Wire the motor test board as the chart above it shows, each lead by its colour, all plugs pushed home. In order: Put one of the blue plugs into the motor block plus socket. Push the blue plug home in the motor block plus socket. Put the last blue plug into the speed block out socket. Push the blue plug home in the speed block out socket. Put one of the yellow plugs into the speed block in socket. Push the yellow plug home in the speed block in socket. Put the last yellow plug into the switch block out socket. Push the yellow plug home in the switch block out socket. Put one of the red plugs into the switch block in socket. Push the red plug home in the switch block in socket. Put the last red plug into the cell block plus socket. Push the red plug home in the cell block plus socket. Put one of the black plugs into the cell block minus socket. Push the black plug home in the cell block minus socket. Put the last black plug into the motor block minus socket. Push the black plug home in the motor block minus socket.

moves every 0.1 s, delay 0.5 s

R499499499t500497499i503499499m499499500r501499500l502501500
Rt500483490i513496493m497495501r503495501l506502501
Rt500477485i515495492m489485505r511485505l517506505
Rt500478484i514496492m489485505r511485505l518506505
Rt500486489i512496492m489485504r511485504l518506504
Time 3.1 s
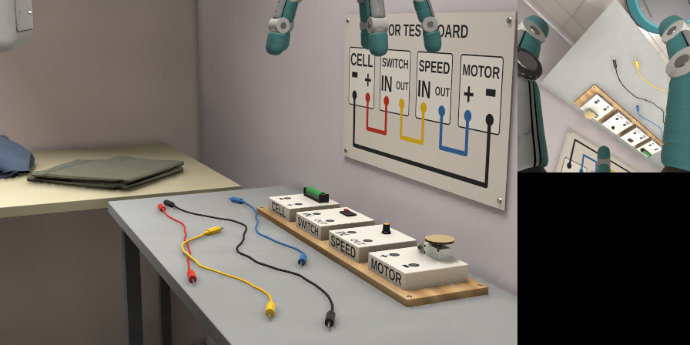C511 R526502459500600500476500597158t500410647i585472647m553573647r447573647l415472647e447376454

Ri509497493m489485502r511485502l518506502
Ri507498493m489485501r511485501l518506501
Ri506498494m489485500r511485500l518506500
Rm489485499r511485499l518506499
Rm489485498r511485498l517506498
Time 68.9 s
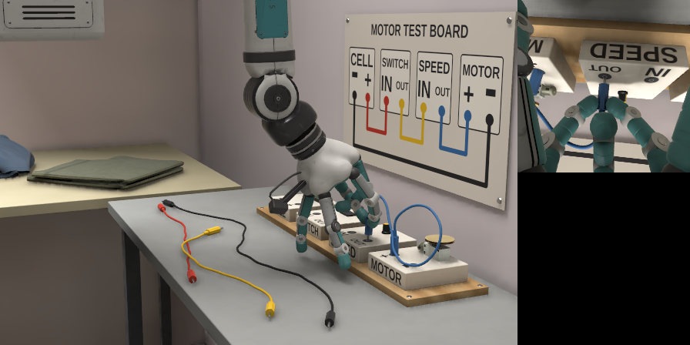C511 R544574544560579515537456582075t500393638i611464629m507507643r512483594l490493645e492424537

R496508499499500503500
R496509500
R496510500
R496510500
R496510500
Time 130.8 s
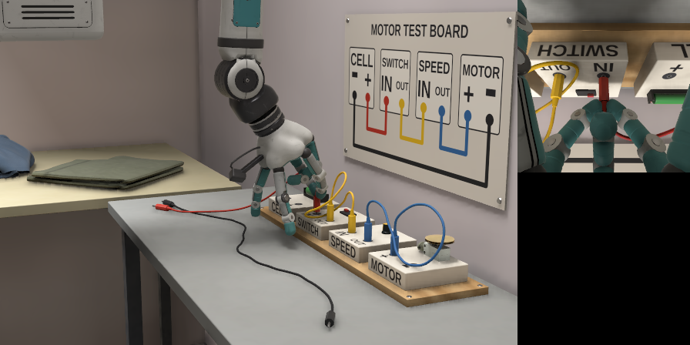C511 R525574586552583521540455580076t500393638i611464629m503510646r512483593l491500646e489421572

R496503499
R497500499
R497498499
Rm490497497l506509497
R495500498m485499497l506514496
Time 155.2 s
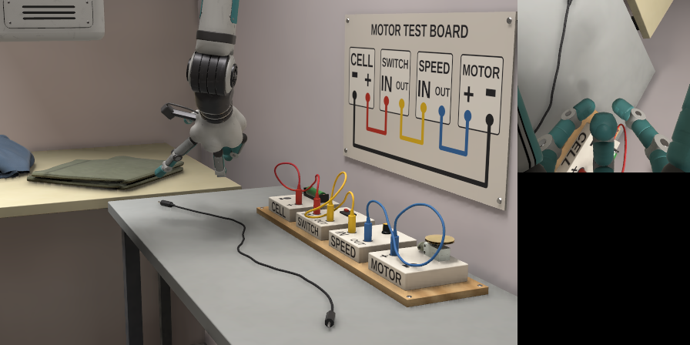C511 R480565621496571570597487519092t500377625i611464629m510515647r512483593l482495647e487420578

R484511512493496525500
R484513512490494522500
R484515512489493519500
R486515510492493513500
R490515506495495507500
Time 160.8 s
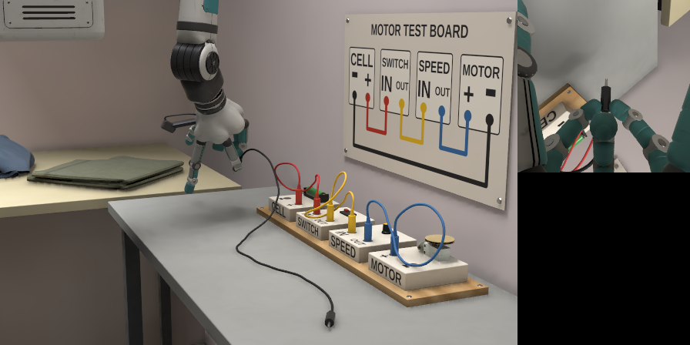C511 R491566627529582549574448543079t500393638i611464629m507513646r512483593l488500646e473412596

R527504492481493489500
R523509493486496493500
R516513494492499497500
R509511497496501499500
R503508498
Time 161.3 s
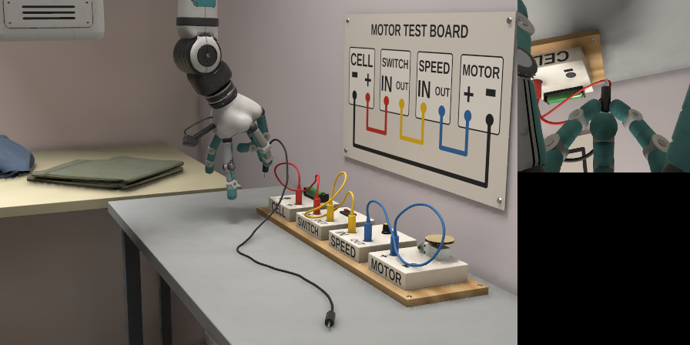C511 R505565623549583525546451574079t500393638i611464629m507513646r512483593l488500646e468412601

R500504499
hold
hold
hold
hold
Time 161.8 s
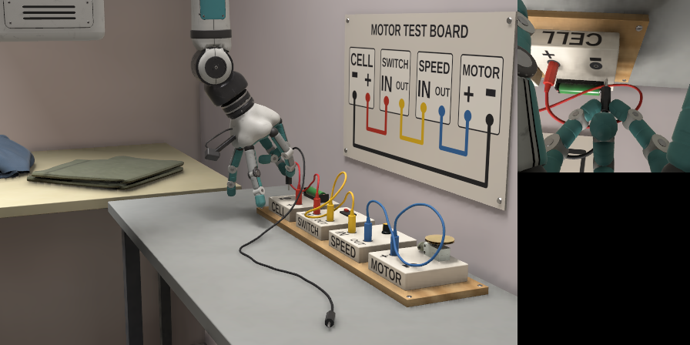C511 R513571620554583514540460582079t500393638i611464629m507513646r512483593l488500646e471418604

R499500496
R499500492501500499500
R499501490
R498502491501500499500
R499502494
R499503496
R499504497
R499504498
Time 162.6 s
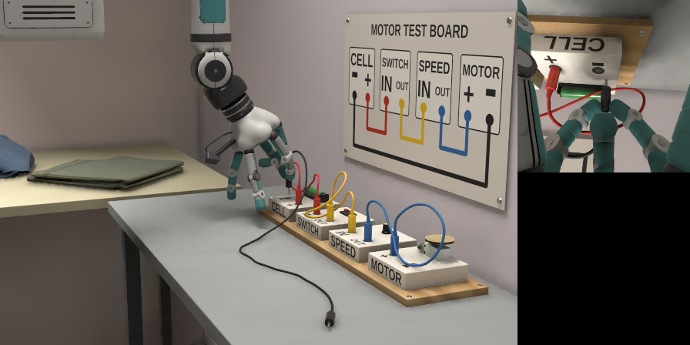C511 R513572619555583515540459582079t500393638i611464629m507513646r512483593l488500646e472419603

R500504499
R500505499
hold
R499504499
hold
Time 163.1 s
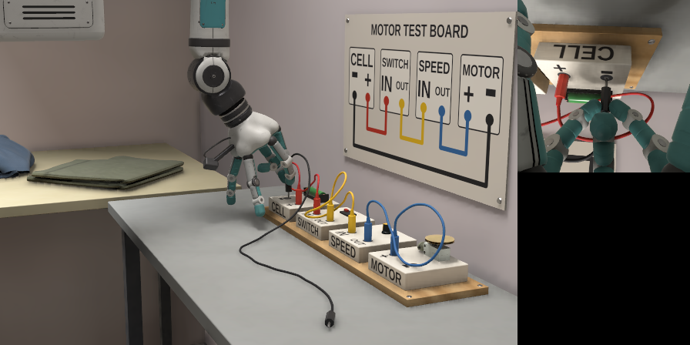C511 R513574616555582515540458581079t500393638i611464629m506514646r512483593l488500646e473421603

hold
hold
R499500498l510501495
R499498498
R498497498
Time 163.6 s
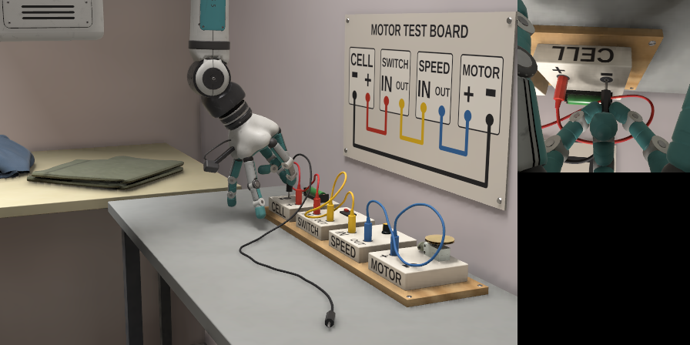C511 R513574617556582516540457581080t500393638i611464629m505516646r512483593l487503646e474422603

R498496498
R498497498
R498499498
R498501499
R499503499
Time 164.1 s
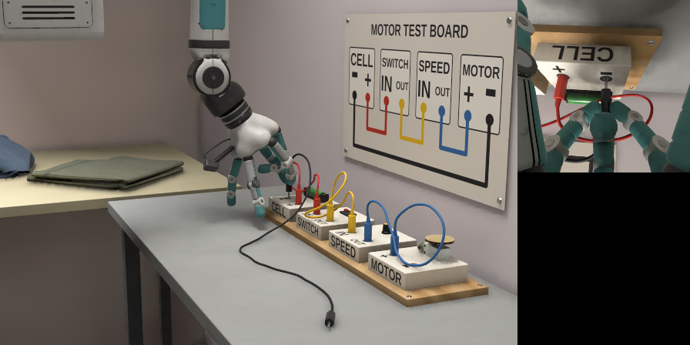C511 R512574616555582515540458581080t500393638i611464629m507514646r512483593l488500646e473421603

R500504499
R500504499
R499503499
hold
R499502498
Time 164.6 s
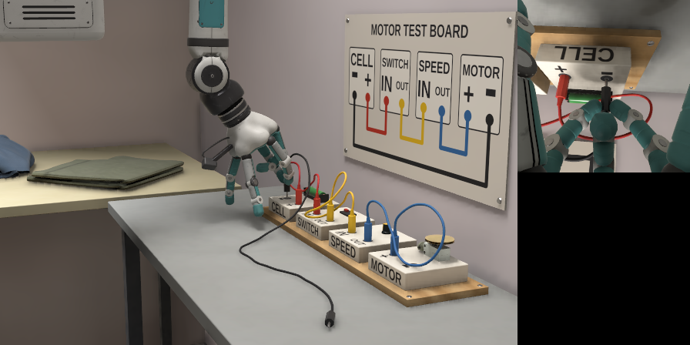C511 R512574616555582515540458582079t500393638i611464629m507514646r512483593l489500646e473421603

hold
hold
R499503498
R498506498
R497507498
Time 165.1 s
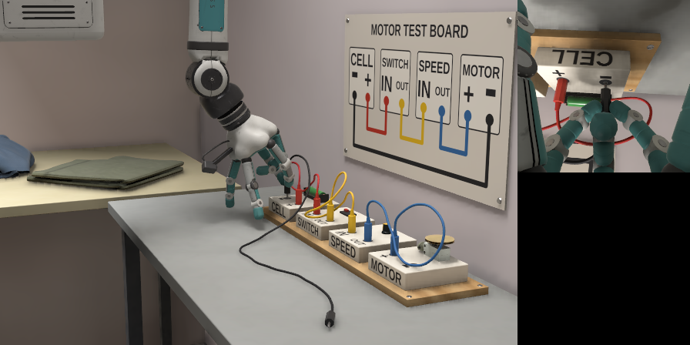C511 R512575616555582515540458581080t500393638i611464629m506515646r512483593l488501646e474422603

R498506498
hold
hold
R500501498
R500499498
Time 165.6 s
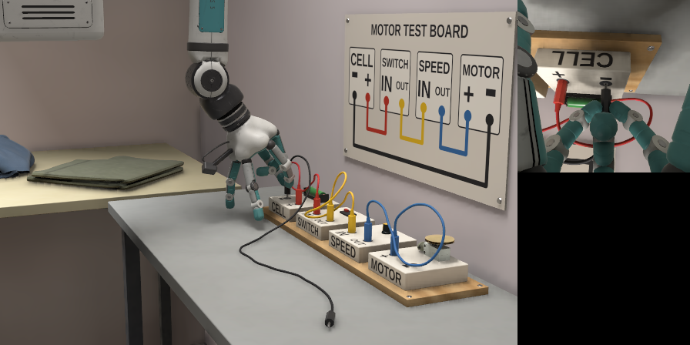C511 R512576616556582515540458581080t500393638i611464629m506515646r512483593l488502646e474423604

R500499498500500501500
hold
hold
Rt500498498m502502500l493498500
Rt500484486m503504500
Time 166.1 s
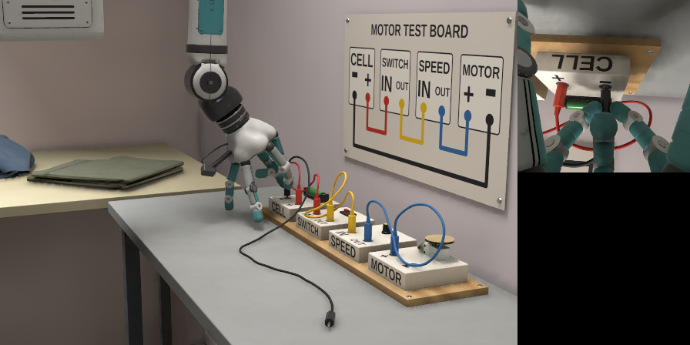C511 R512576616556582516540458581080t500393638i611464629m506515646r512483593l488501646e474423604

Rt500483485m504505500l493498500
Rt500487488m502503500l493497500
Rm501499501l498497501
Rm500497501l501497501
Rm501496500l502498501
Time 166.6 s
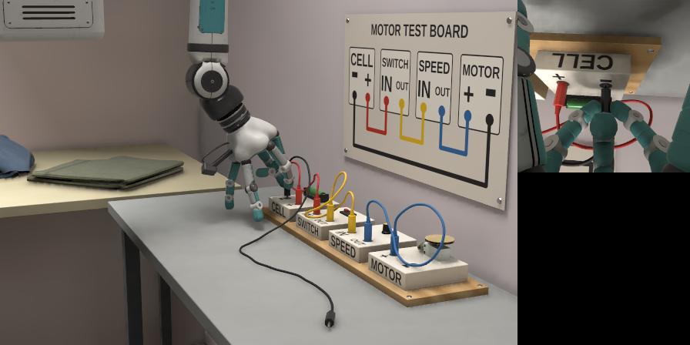C511 R512576616555582516540458581084t500388635i611464629m508516646r512483593l485500645e474423603

Rm500497500l502498500
hold
Rm500499500l501499500
hold
hold
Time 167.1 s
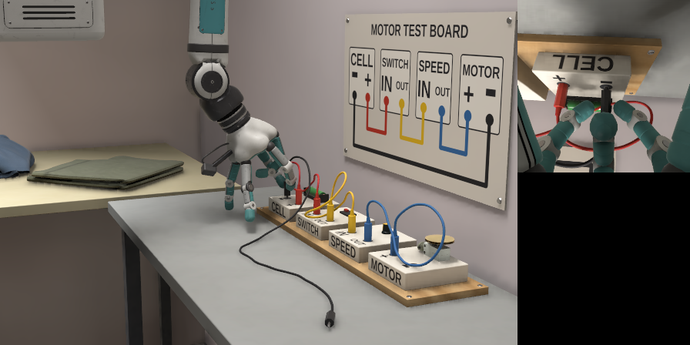C511 R512576616555582515540458581093t500376624i611464629m510515647r512483593l482495646e474423603

R502494501503499503500
R504490503505499505500
R504490502504499503500
R503492501
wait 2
R500499499
hold
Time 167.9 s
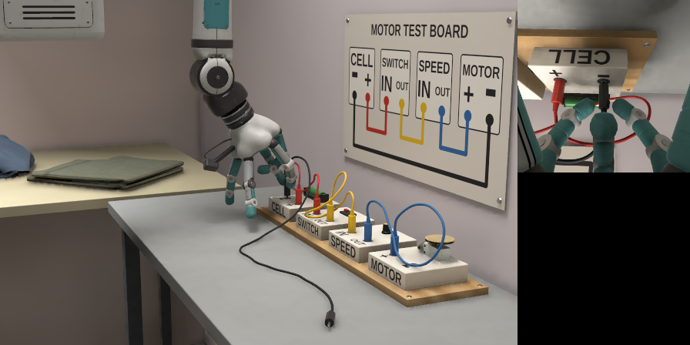C511 R513574617551584520541456580093t500376624i611464629m511515646r512483593l482494646e475419600

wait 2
Rt500517515m495494500l507502500
hold
Rm495493498l508503499
Rm494491495l510504496
Rm495493496l509503496
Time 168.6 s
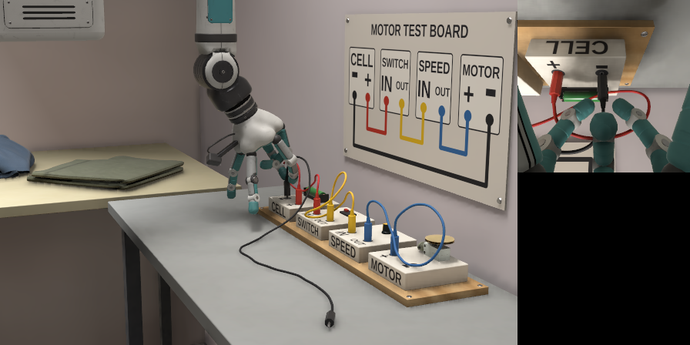C511 R513572618551584520541456580093t500376623i611464629m511515646r512483593l482494646e475418599

Rm493490495l512504494
Rm493491495l512504494
Rm491490493l513505492
Rm489489490l514507490
hold
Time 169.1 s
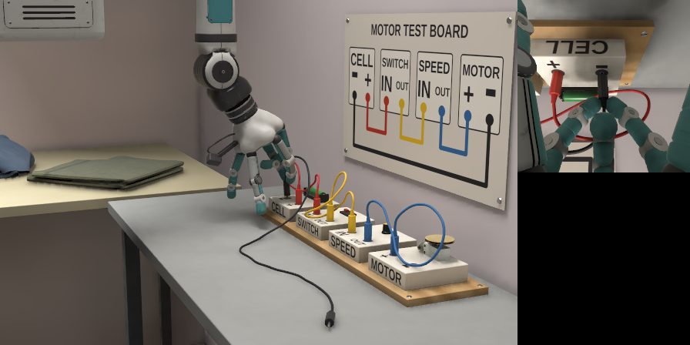C511 R513572618551584520541456580075t500393638i611464629m506507645r512483593l491497646e475418599

Rm488490490l514508490
hold
hold
R498504498
R497508497
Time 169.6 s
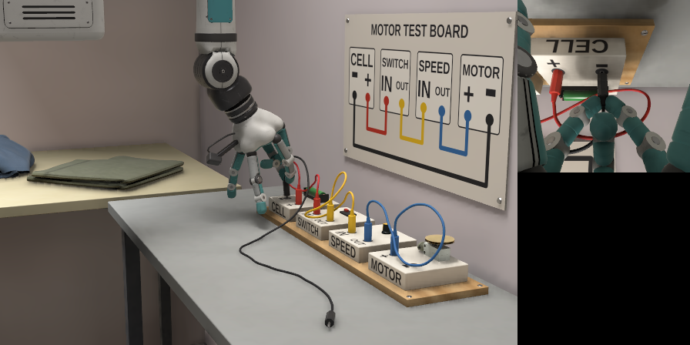C511 R513572618551584520541456580074t500393638i611464629m505505645r512483593l492497646e475418599

R497510497
R497512497m498491495l511500494
R497513497m498486492l517497491
R497513497m499481490l518494490
R496511497m500481490
Rm500481490l518494490
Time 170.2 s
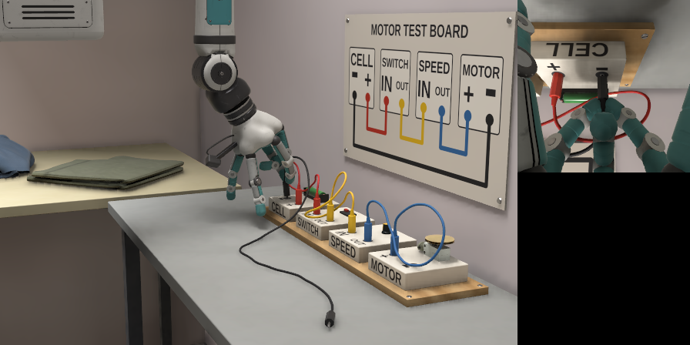C511 R513573617552583521540455580075t500393638i611464629m502508645r512483593l490501646e475420600

R496506496m500482490l518494490
R497503496
R497500497
R497498497
R496499496m495498499l507505497
R495500496m489500498l507509497
